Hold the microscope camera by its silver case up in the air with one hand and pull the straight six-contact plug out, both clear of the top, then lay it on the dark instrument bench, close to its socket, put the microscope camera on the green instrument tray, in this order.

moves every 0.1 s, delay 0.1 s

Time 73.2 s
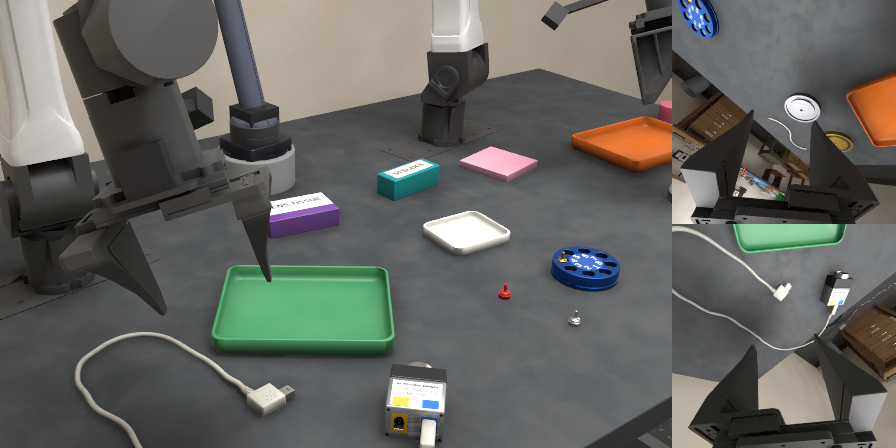C526 R479573369531592477594473520075 L591572476517593466536526590075

hold
L497500496500502499500
L491501489499504498500
L482503476497509497500
L472504463496514495500
L464505453495518493500
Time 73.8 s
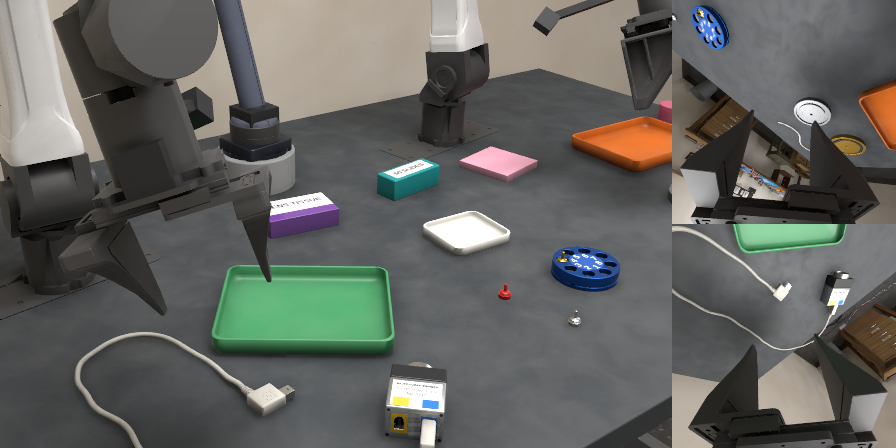C526 R479573369531592477594473520075 L586573468517591462546527584075

L459505447494520492500
L457505445494520492500
L457506444494520492500
L457507445495521492500
L457506444495521492500
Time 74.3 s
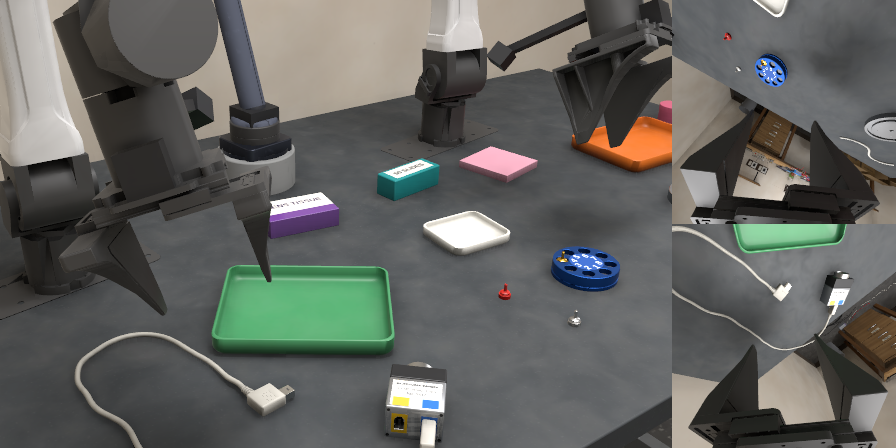C526 R479573369531592477594473520075 L567576442513585448575526561075

L456506444494521492500
L457506445494521492500
L456506444494521492500
L456506443494521492500
L456506444494521492500
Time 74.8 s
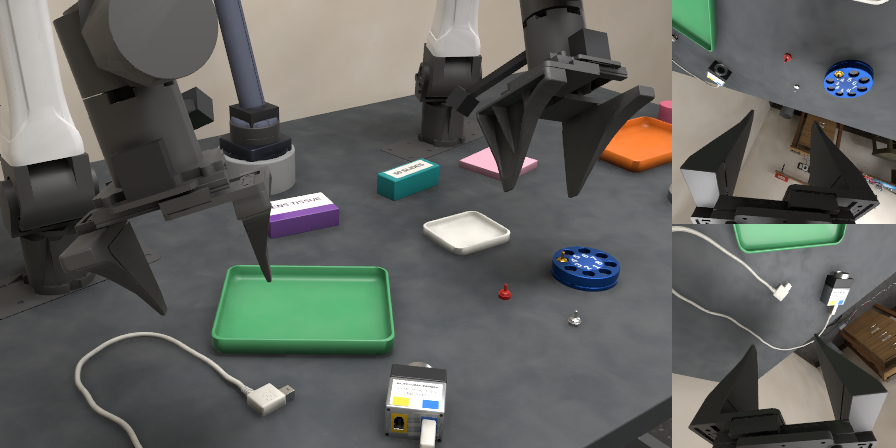C526 R479573369531592477594473520075 L547578416504578438593519530075

L457507445494521492500
L457507445494522492500
L456506445494521492500
L457506446494521492500
L458506448494520492500
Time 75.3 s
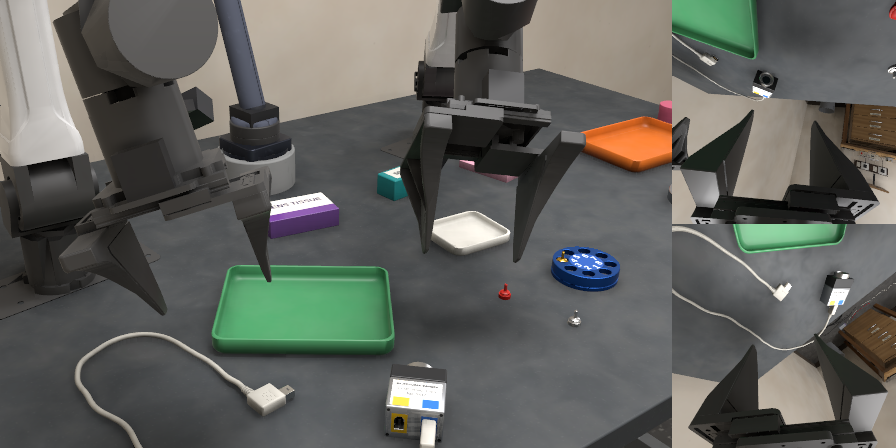C526 R479573369531592477594473520075 L527581390491572432600508496075

L464506457495518494500
L474505469497513495500
L483503482499508497500
hold
hold
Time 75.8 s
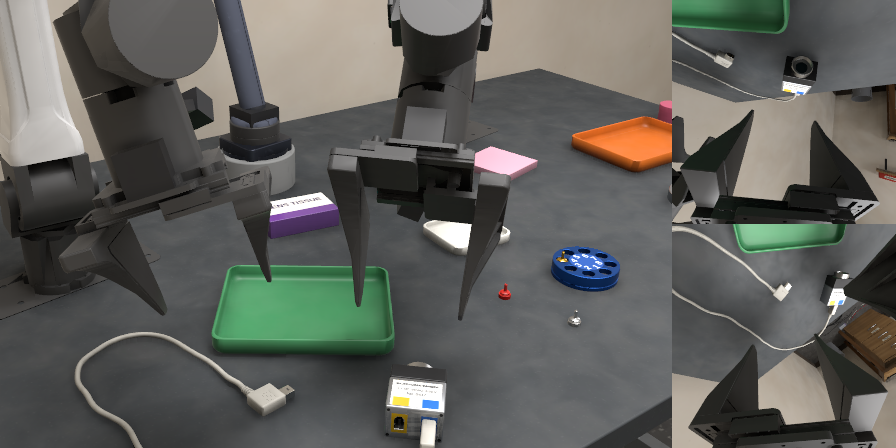C526 R479573369531592477594473520075 L516582376484570431597500477075

hold
L502506498
L504513495501501500500
L505523491502501499500
L506530488502500499500
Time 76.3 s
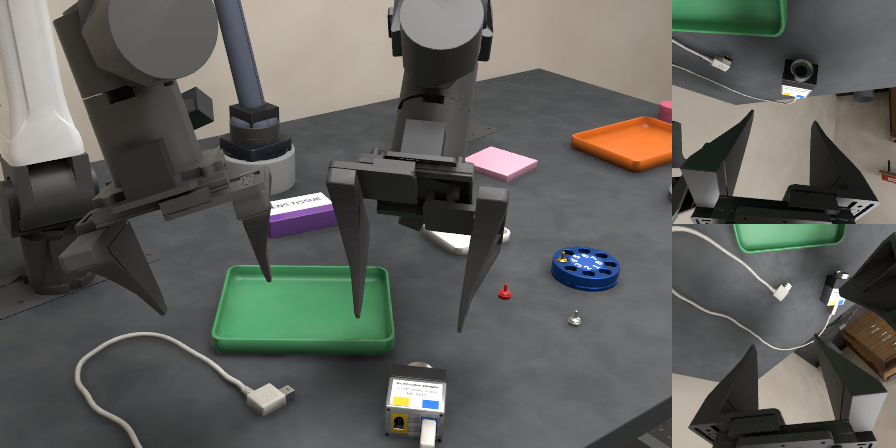C526 R479573369531592477594473520075 L518586375484571432597500476075

L504533486
L501531487
L499527488
L498522490
L498515493
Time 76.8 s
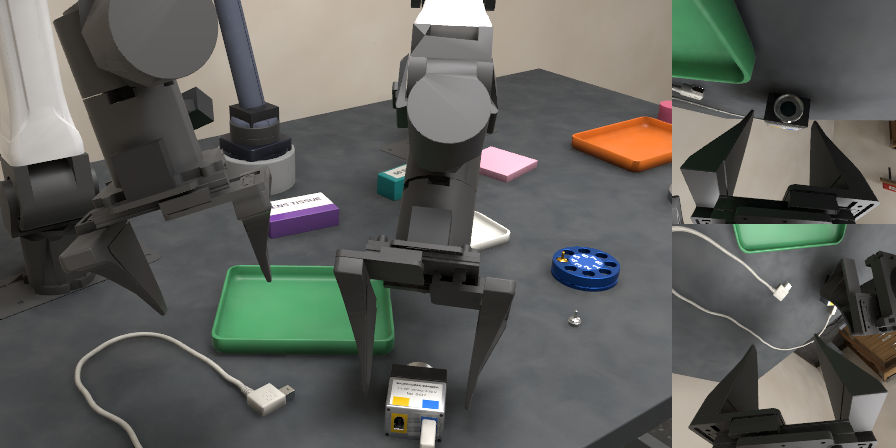C526 R479573369531592477594473520075 L518600369484572433597500477075

L499509496
L500505497
hold
L499502499500501500460
L500502499500501500460
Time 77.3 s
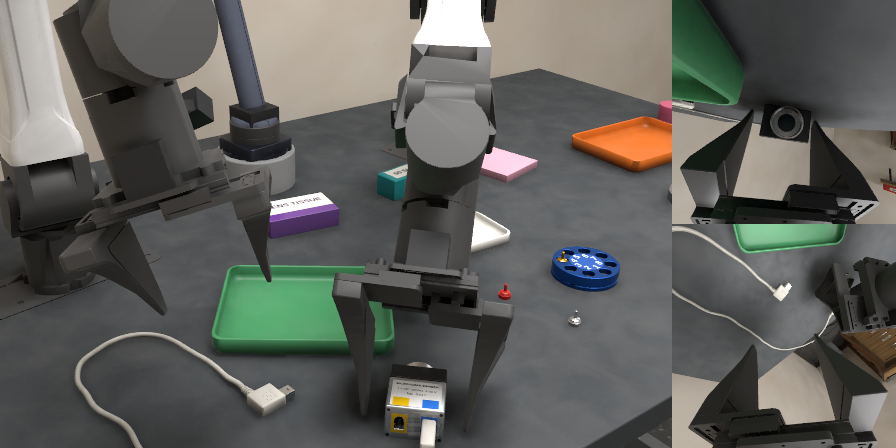C526 R479573369531592477594473520075 L518602368484572432597499477073

L500502499500500500460
L499502500500500500460
L500502500500500500490
L501503500501500500490
L501503500501500500490
hold
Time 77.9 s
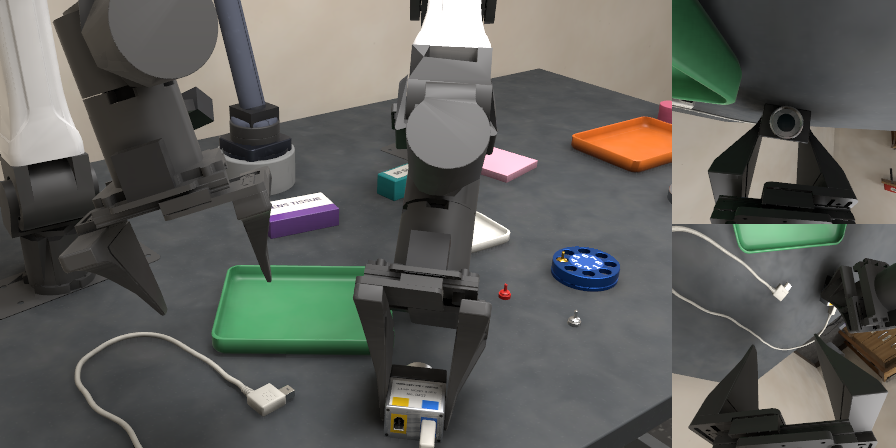C526 R479573369531592477594473520075 L518602368484572432597499476044

hold
hold
L500503501
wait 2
R502498502499495498500 L500497502
R505496504499490496500 L500490504501502501500
R510493508498481492500 L499479509501505503500
R514489511497473489500 L496467513499509506500
R516487514496467486500 L493463521498514510500
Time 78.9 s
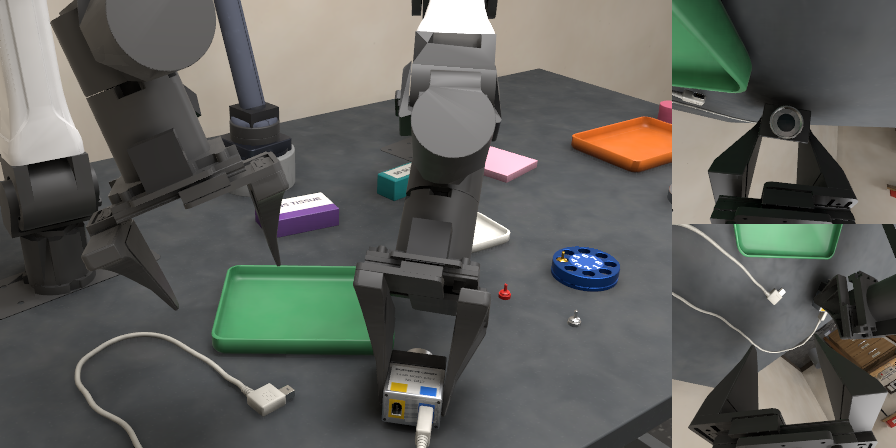C526 R482570372544588483585466540075 L517596371478573435596503471044

R517486515495464485500 L491466529498519513500
R517485516495463485500 L489471537499524515500
R517484516495463485500 L488472540499526516500
R516484516496463485500 L488472542499527517500
R515485516496464485463 L489472541499526518500
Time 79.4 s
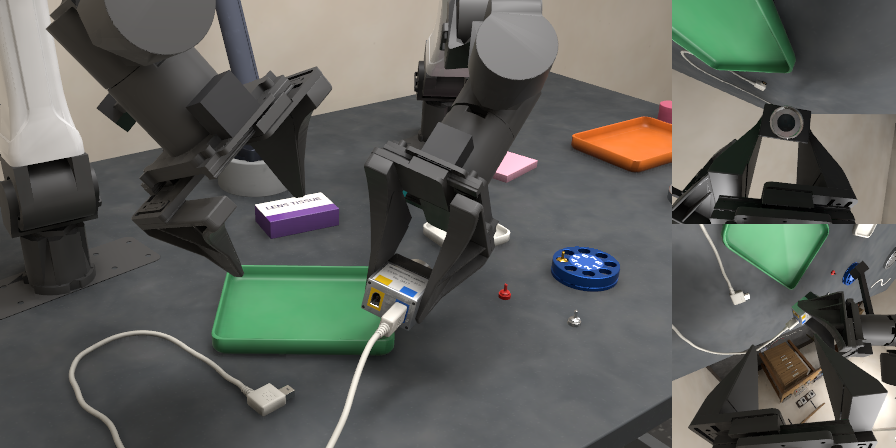C526 R490563379566574511537455581075 L513584389441563450576524439044

R515485516496464485500 L489473540499526517500
R515485517496464485500 L489475538499524516500
R515487518496464485500 L492479531499519513500
R516490518496466486500 L493483521499513510500
R518497519497473489500 L495488510498508507500
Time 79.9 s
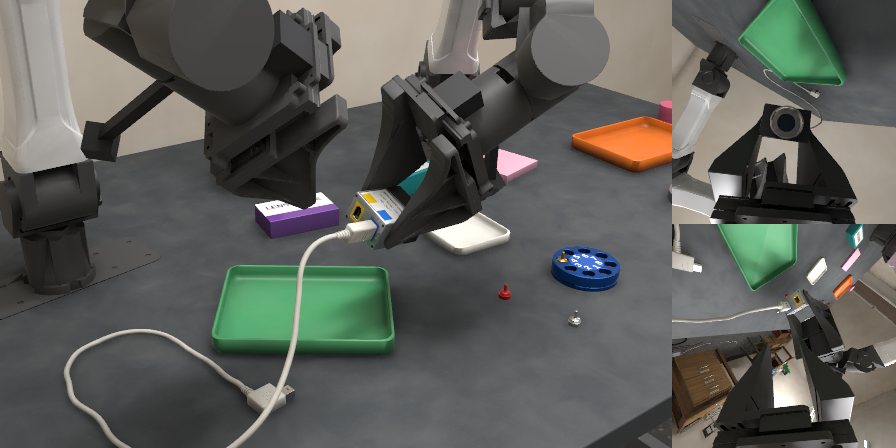C526 R497557387565560546476459588038 L509575405416548475545537419044

R520504520498482493500 L497492503
R518509518499490496500
R514510513
R508507508
hold
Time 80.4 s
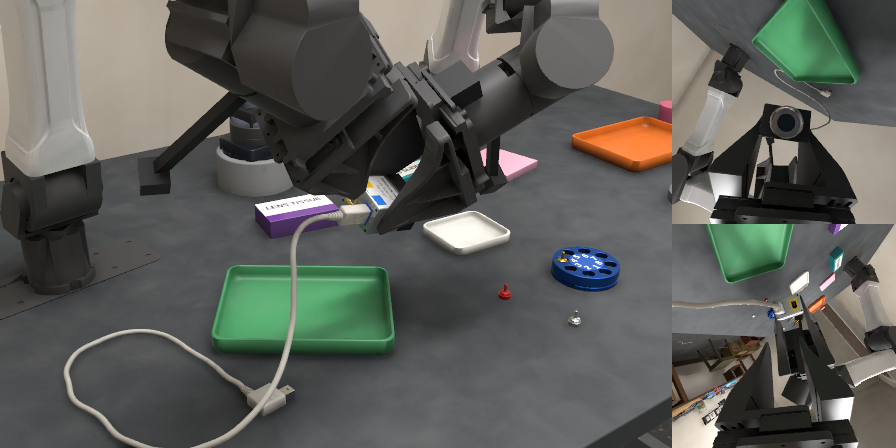C526 R504560394561557556459463583038 L509574406414546477542538417044

R501500501
hold
R500500501
R500505503499499498500
R499511505497498496500
R500518508496497495500
R500523511495497494500
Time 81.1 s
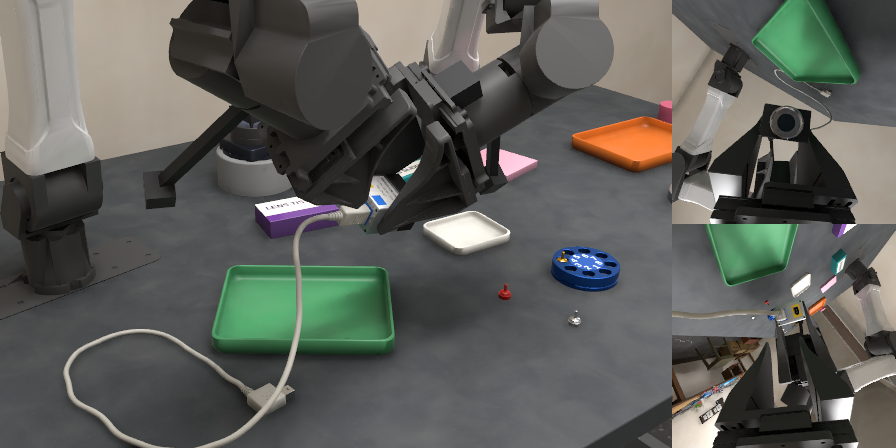C526 R504564396562556555456467583038 L509574406414546477542538417044

R502523511496497495500
R503520510
R503515507
R502510505
R501505503
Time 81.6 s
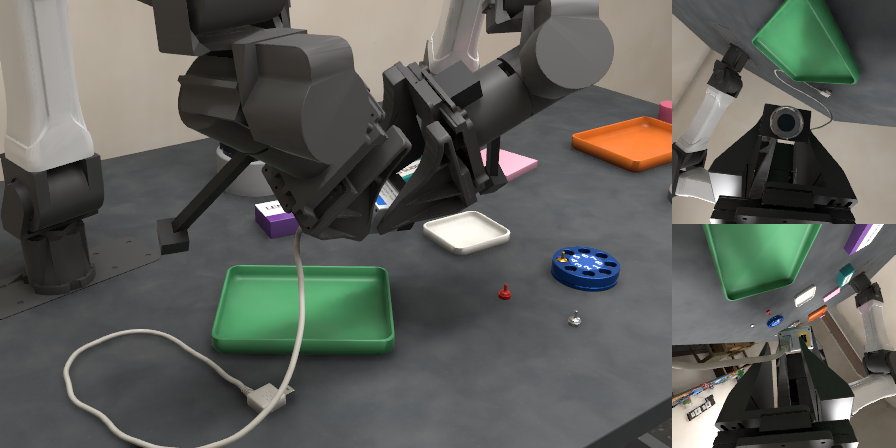C526 R505573400563555555452472583038 L509574406414546477542538417044

hold
hold
R500500500500500500462
hold
R501500501
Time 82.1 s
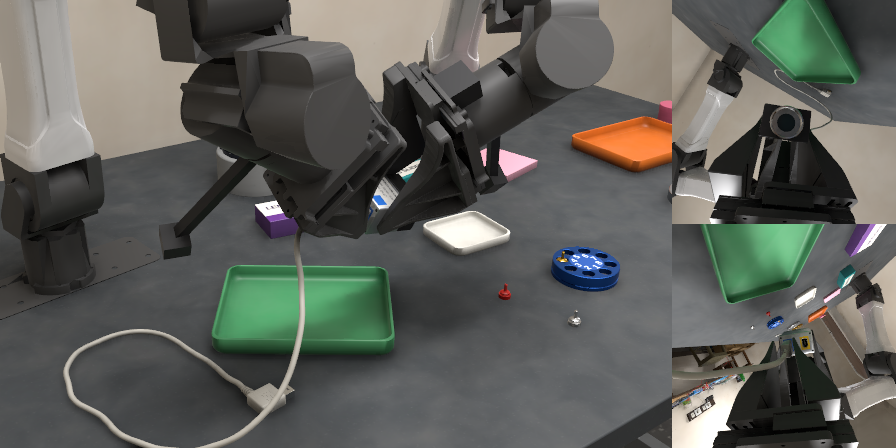C526 R505573401562555556452471583010 L509574406415546477542537417044

hold
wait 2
R494505497498502504500 L504504507505498498500
R488509495497503509500 L510511514511496494500
R482512494495503513500 L516518521517495490500
R478514491494504516500 L523522528521493487500
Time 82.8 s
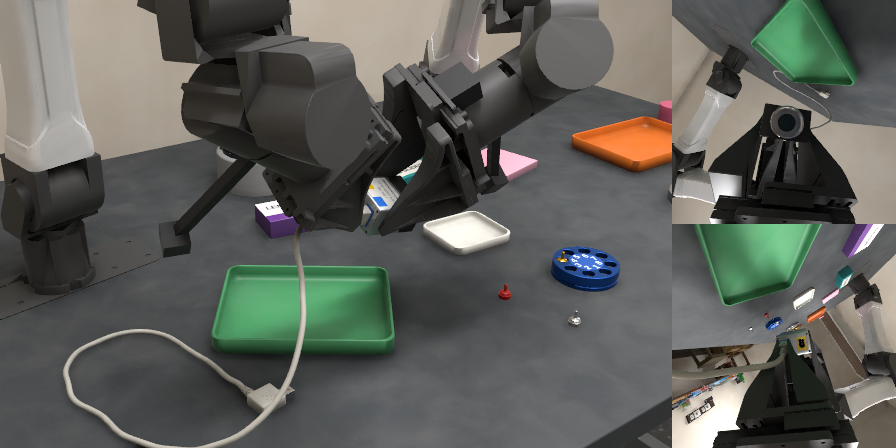C526 R504574401561556555453470583010 L509575406416548477544538419044

R473517489493504518500 L527525533524492486500
R470518489492504519500 L529527538527492484500
R478512494495503514500 L520517530520495488500
R484508496497502510500 L512509522514498492500
R488505497498501508500 L509506516510498495500
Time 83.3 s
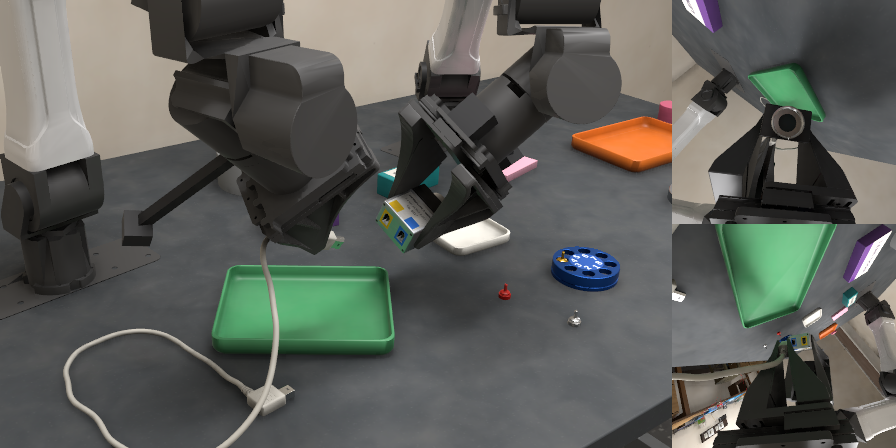C526 R496579398551571548462468587010 L518584417427567487558549435044

R490504498499501506500 L507504512507498496500
L504502507504499498500
hold
hold
hold
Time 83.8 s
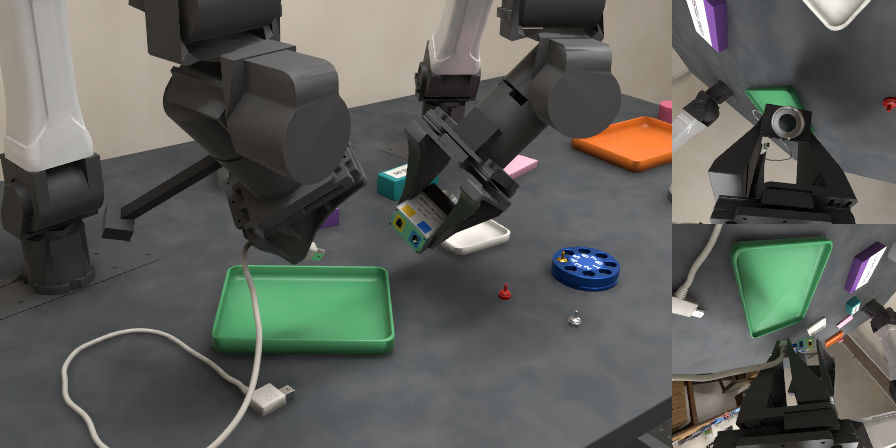C526 R493580397547575546465468588010 L521585421431572491561551440044

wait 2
R505504496498497499500
R512509490497494496500
R523515481494488492500
R533520475493483489500
R540524470491479486500
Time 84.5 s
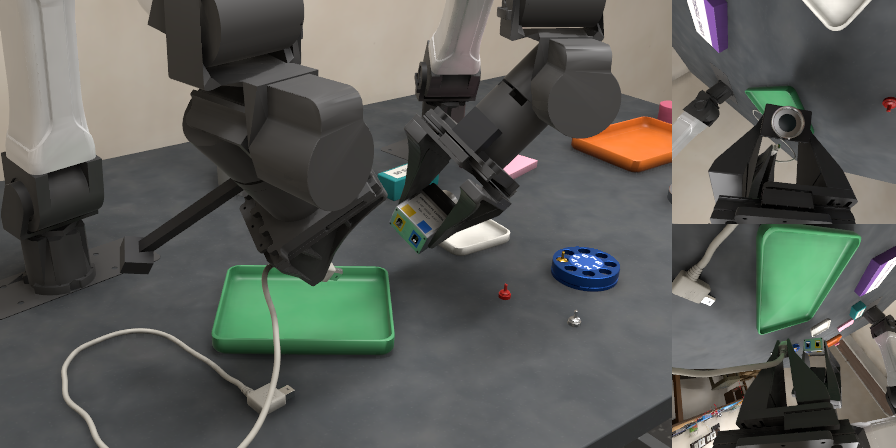C526 R501585391548574548451477584010 L521585421431572491561551440044

R541527469491478485500
R538526472492480486500
R531525478493484489500
R521521486496490493500
R511518493498495496500
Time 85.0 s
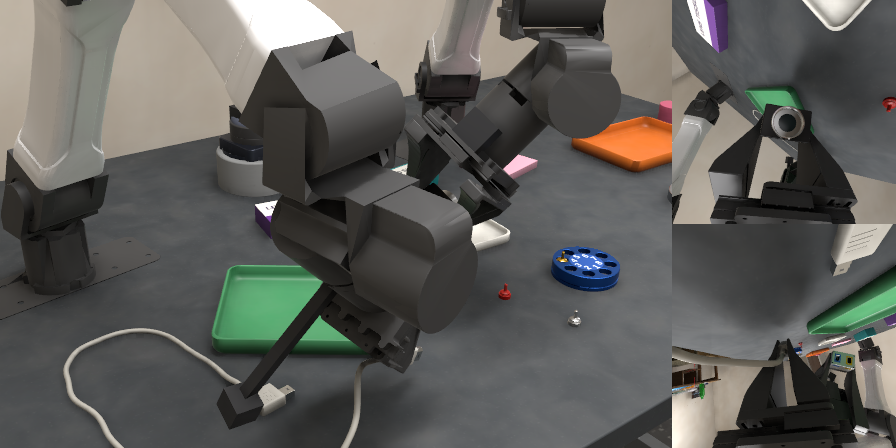C526 R516597380547570553427499568010 L521585421431572491561551440044

R505513498
R502509500500499499521
R501506500
R500505501
hold
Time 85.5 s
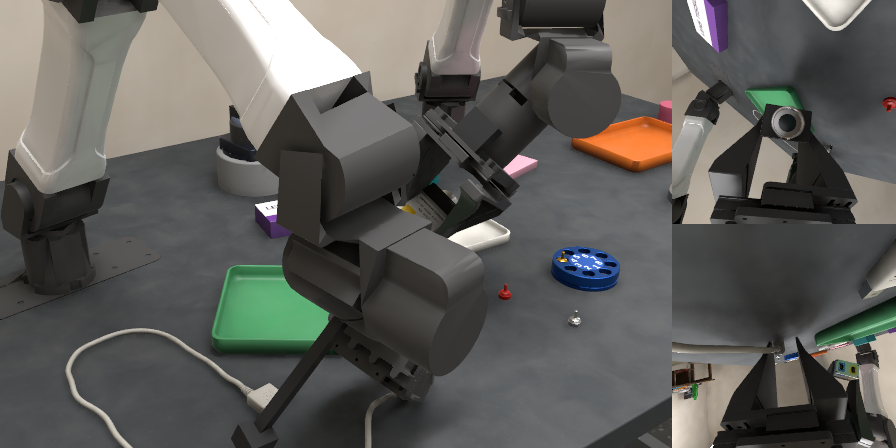C526 R516600380547570555426497567030 L521585421431572491561551440044

hold
hold
hold
R504501495 L494500497497499499500
R502496493 L486501491493499496500
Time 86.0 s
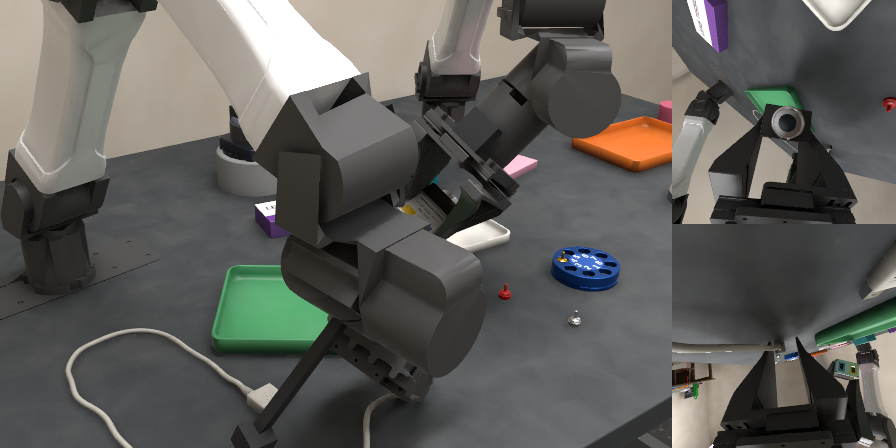C526 R516600380547569555426497567031 L520586421431572491561550439044

R499486491 L475503482486498493500
R492477490 L464504475480497490500
R484468488 L457505470476497488500
R475463487 L454506469474497487500
R470461487 L459510473477497489500
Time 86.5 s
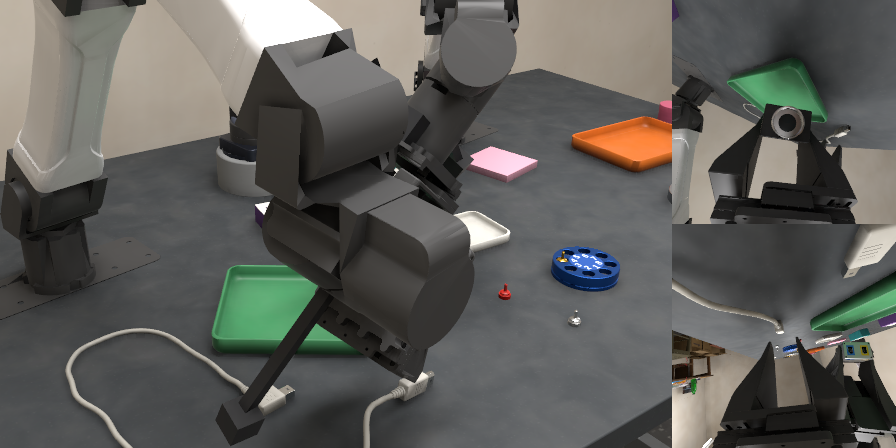C526 R512589375548570554425500567031 L505588409445576465570518431044

R469462488 L467515479482498491500
R475469491 L480521486489498494500
R482478493 L489525492494499497500
R490488496 L496523496
R496495498 L499517498
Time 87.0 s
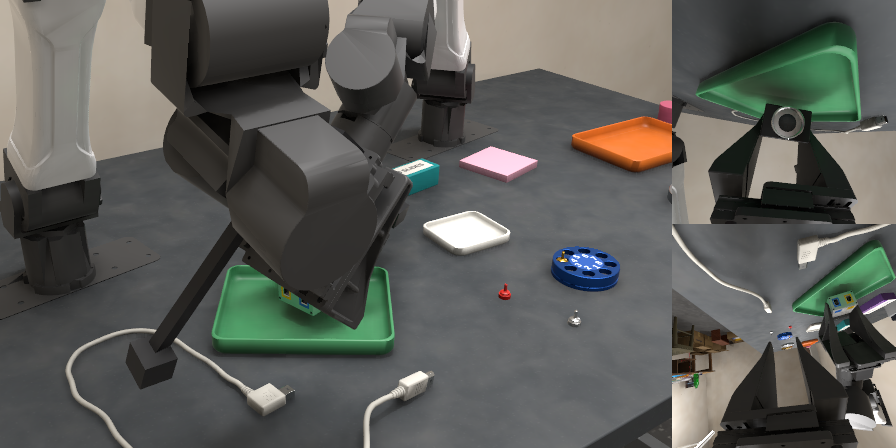C526 R501576371548570554425500567031 L496598404454574451573500431044

L499510497
L499506497498500501522
hold
hold
hold
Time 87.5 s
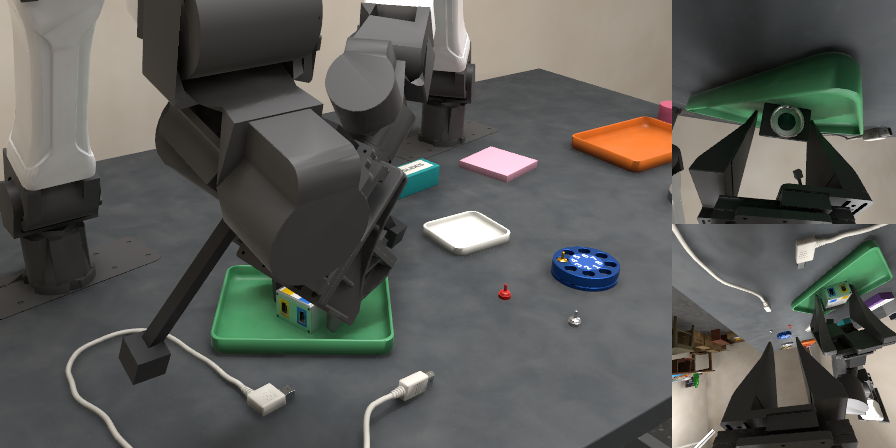C526 R501576371548570554425500567031 L495601403453572449573500431066

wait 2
L503497503
L505490506
L508477509
L510465511
L512458513
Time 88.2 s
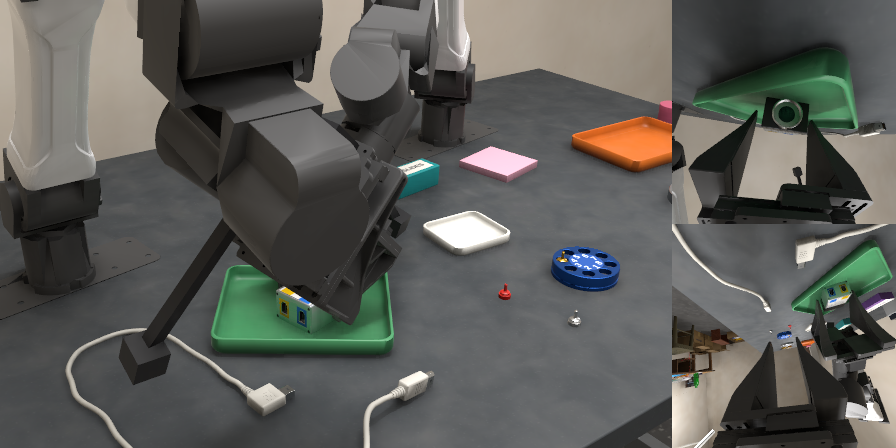C526 R501576371548570554425500567031 L498595405453573450573500431066

L512459513
L510467510
L507477507
L503487504
hold
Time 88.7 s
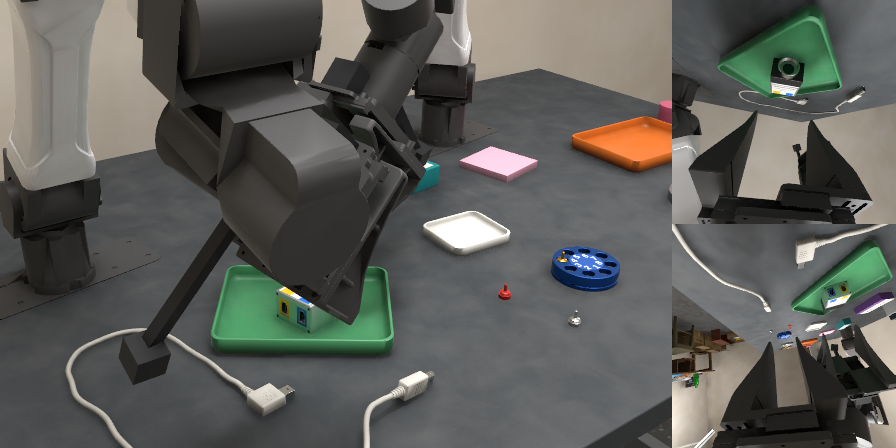C526 R501576371548570554425500567031 L502580409453573450573500431066

hold
L500499501
hold
hold
hold
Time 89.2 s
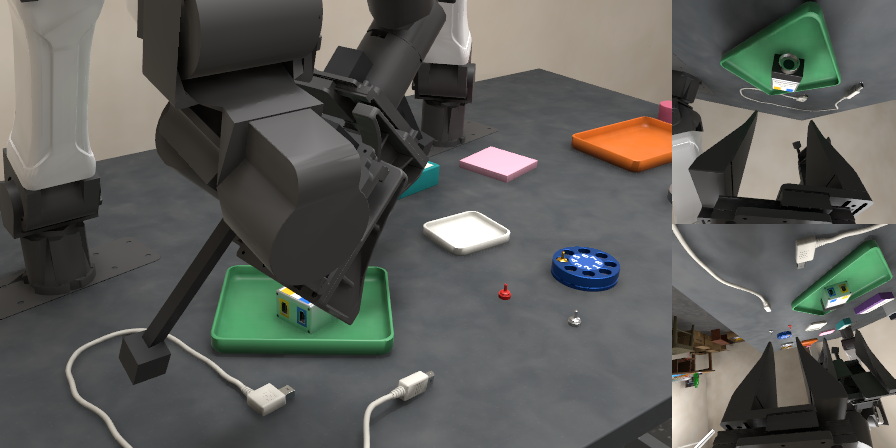C526 R501576371548570554425500567031 L502579410453573450573500431066

hold
hold
hold
hold
hold
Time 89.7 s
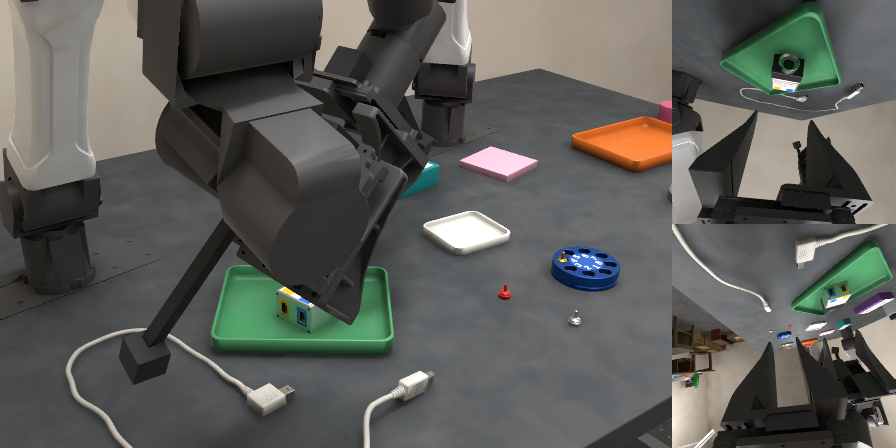C526 R501576371548570554425500567031 L502579410453573450573500431066

hold
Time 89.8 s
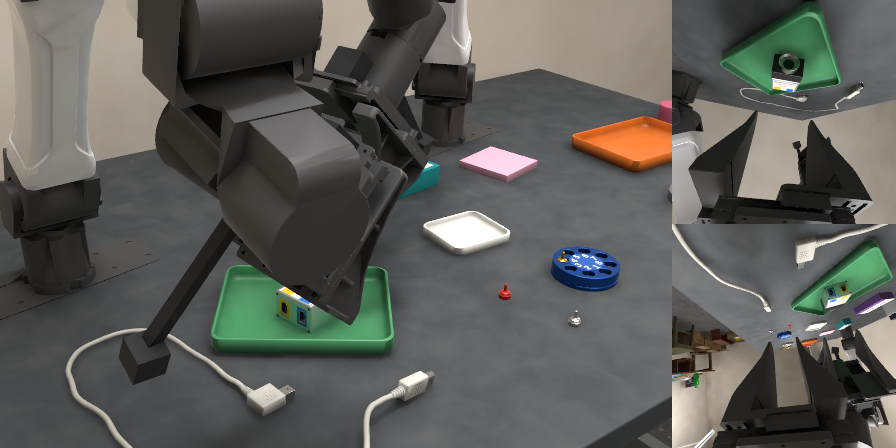C526 R501576371548570554425500567031 L502579410453573450573500431066

hold
hold
hold
hold
hold
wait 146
done
